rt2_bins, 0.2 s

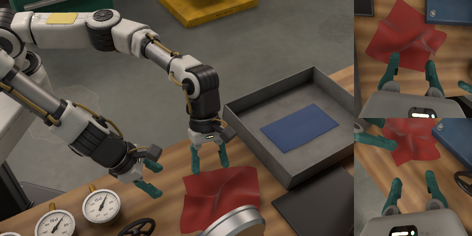R 548 -73 80, 59 17 -79, 28 -96 0, 50. L 655 3 74, 26 -43 -87, -85 -52 0, 54. Camera 710 -485 757, -18 65 -73, 96 26 0

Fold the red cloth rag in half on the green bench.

0 128 128 128 128 128 128 77 128 125 121 128 129 123 64
